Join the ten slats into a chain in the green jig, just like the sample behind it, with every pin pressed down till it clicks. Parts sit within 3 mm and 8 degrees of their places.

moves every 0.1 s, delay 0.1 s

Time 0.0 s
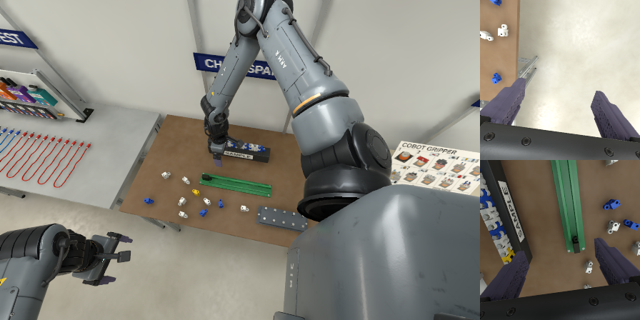C561 R482691364500600500480500402094e514553368 L411667259500600500480500402094e438574196 E421561

hold
B500500498
B500500493
B501499487
B501499480
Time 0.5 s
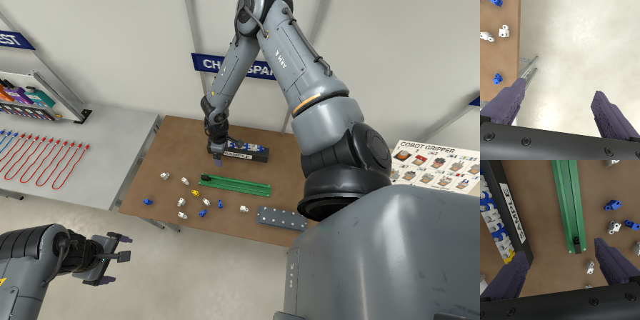C561 R483691364500600500480500402094e514553368 L411667260500600500480500402094e438574196 E421561

B501499473
B501499467
B502499461
B502498455
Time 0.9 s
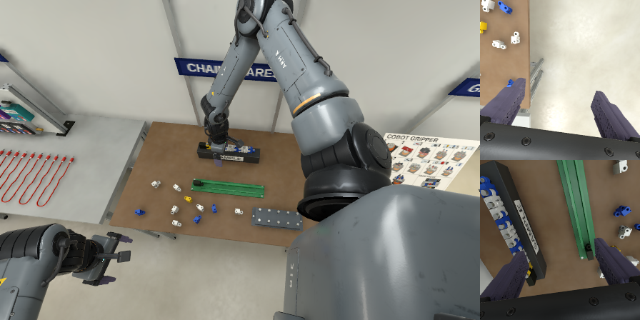C561 R484693363500600500481500402094e516555367 L414669258500600500481500402094e441576195 E421561

B503498450
B503498445
B503498440
B502497435
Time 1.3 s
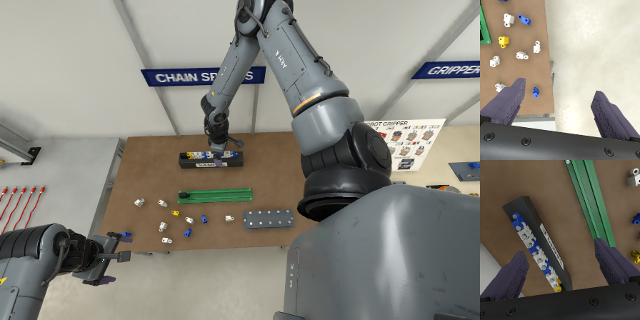C561 R482688361500600500481500402094e514550366 L412664256500600500481500402094e440571192 E421561

B503497431
B503497427
B502497424
B502496422
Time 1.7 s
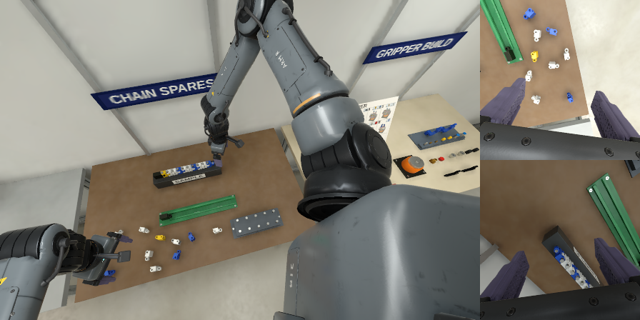C561 R483689364500600500477500403094e512551366 L409665262500600500477500403094e435572194 E421561

B502496420
B503496418
B503496417
B503497417
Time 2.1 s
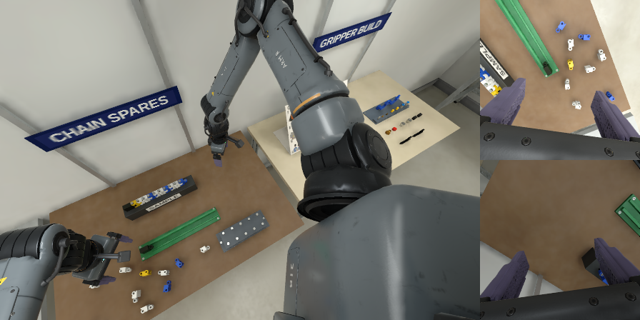C561 R482691362500600500478500403094e510553364 L408667259500600500478500403094e435574191 E421561

B503497417
B504497417
B504496418
B503496420
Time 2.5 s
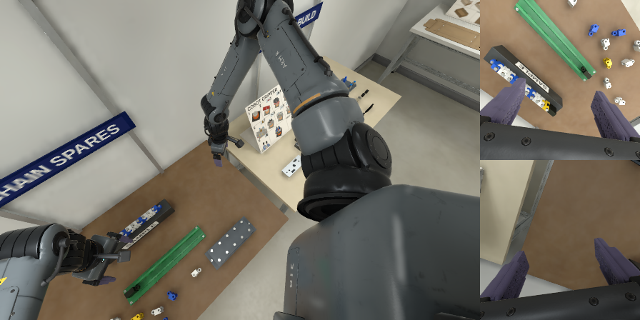C561 R485689363500600500477500403094e513551365 L411666260500600500477500403094e437573193 E421561

B503497422
B503498425
B503498428
B503497432
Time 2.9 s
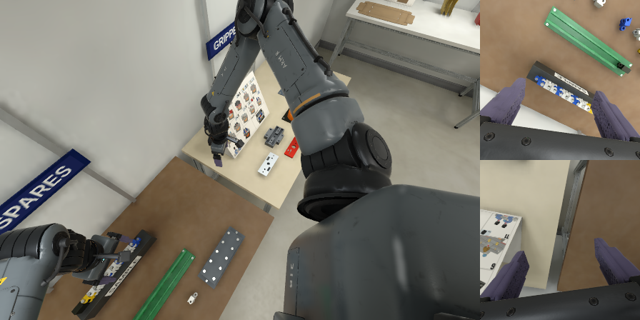C561 R482689361500600500477500403094e511551364 L408666259500600500477500403094e434573192 E421561

B503497435
B503498440
B503498445
B503498450
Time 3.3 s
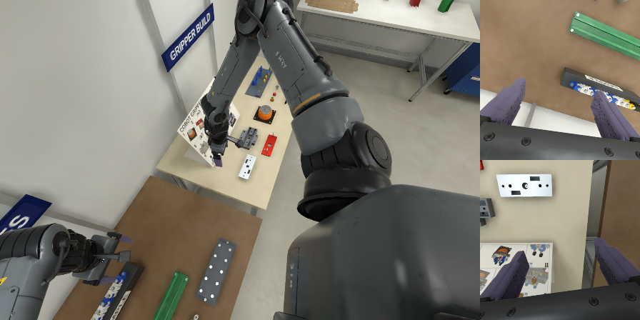C560 R482689362500600500479500402094e511551366 L409666259500600500479500402094e436573193 E421561

B502498456
B501499462
B501499468
B501499474
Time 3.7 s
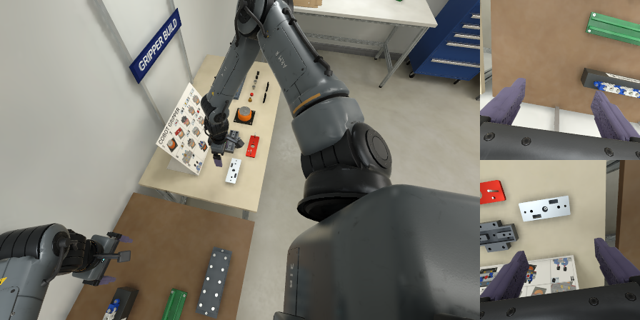C560 R479689362500600500479500402094e510551366 L407665259500600500479500402094e434572194 E421561

B501499481
B501499487
hold
hold
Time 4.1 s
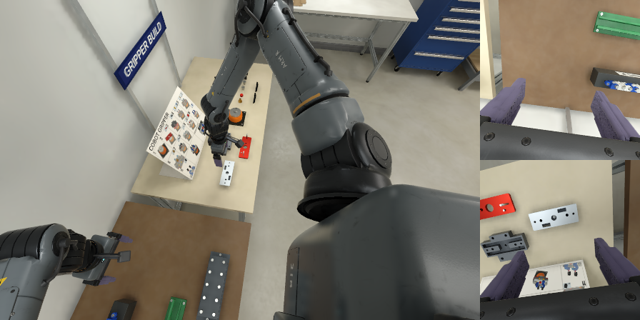C561 R482689363500600500482500402094e514551368 L413665257500600500482500402094e441572194 E421561

hold
hold
hold
E502500
E514501
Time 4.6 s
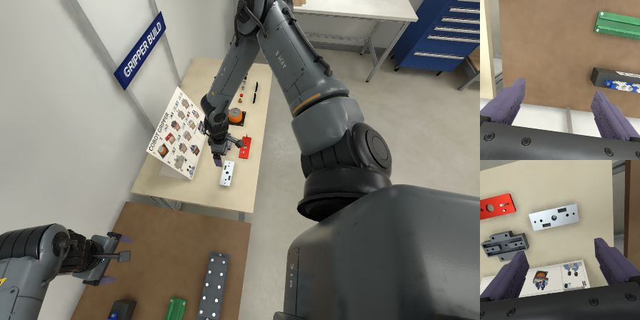C561 R481689363500600500482500402094e513551368 L413665256500600500482500402094e441572194 E421561

E535502
E562504
E589506
E613507
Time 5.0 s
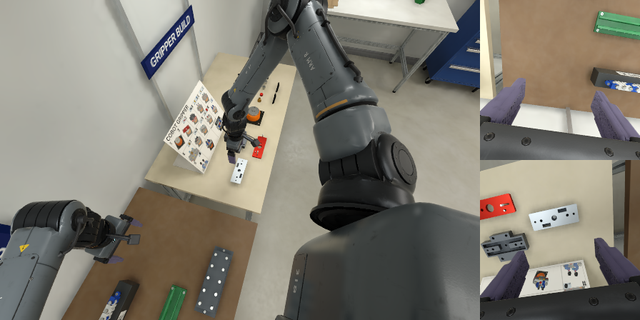C561 R498689364500600500469500405094e531551365 L416666268500600500469500405094e436573202 E431561

E634509
E652510
E664511
E671511
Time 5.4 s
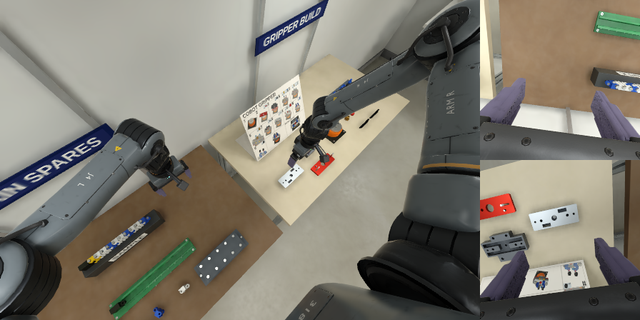C563 R568687350500600500423500436094e596549333 L447663312500600500423500436094e429570246 E465564

E673511
E670511
E661510
E646509
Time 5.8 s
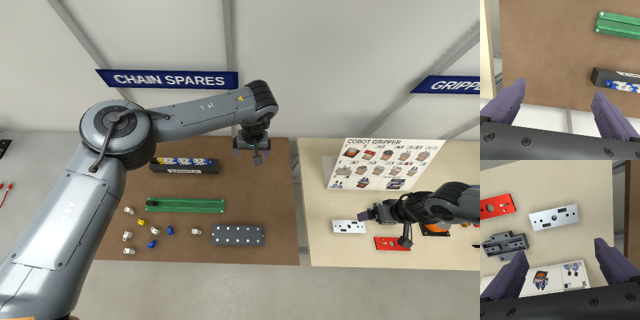C566 R624687274500600500400500505094e633549243 L510664329500600500400500505094e451571293 E508566

E627508
E604507
E578505
E550503
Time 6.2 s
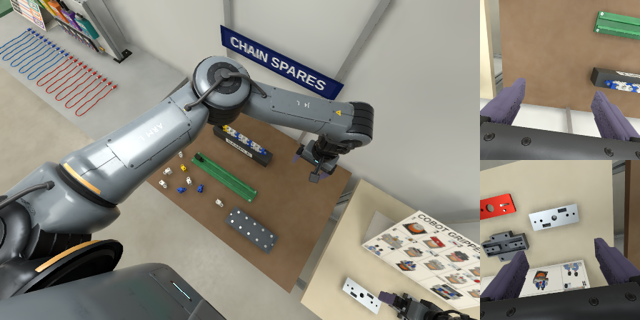C568 R627686196500600500420500561094e617548165 L564662306500600500420500561094e495569309 E540568

hold
hold
hold
hold
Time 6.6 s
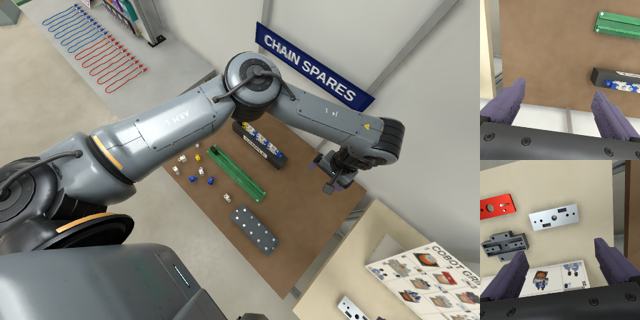C569 R615683181500600500432500574094e599545152 L572659300500600500432500574094e504566315 E547569

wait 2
L499500500
L495502502501498498500
L488504506501496496460
L473508513502491493460
L459512518502487490460
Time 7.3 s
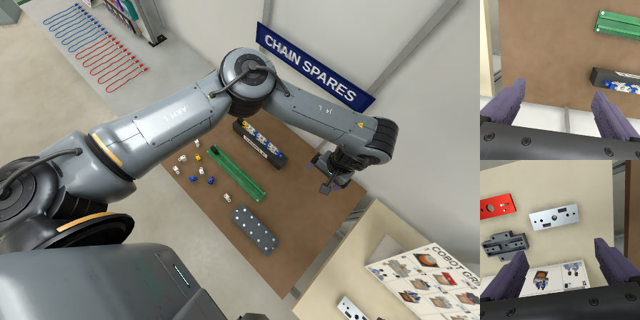C569 R614683180500600500432500574094e599545152 L569660301503600501430501572094e501567319 E547569

L453515519502486490460e443522544
L455515517501486491465e439549532
L456516517501486492500e432571519
L453519521502485494500e430574505
